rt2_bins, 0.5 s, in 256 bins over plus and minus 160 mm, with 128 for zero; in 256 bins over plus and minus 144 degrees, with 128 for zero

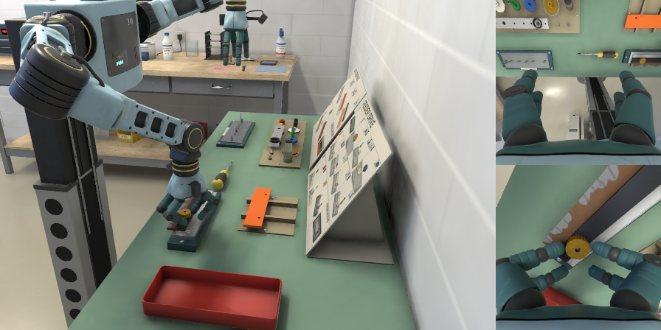R 354 -246 45, 0 0 -100, 70 72 0, 31, tips 19 -23 109, 19 24 109, -19 21 108, -19 -22 108. L 381 199 355, 0 0 -100, 0 -100 0, 112, tips 19 66 131, 19 -66 131, -19 -66 131, -19 66 131. Base. Camera 638 -1050 577, -16 90 -41, 98 18 0

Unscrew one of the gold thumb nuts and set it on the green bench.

0 121 124 128 128 128 100 184 128 128 128 128 128 128 128 128 128 128 128 128 128 128 128 128 128 128 0 128 128 128 128 128 128 128 128 128 128 128 128 128 128 128
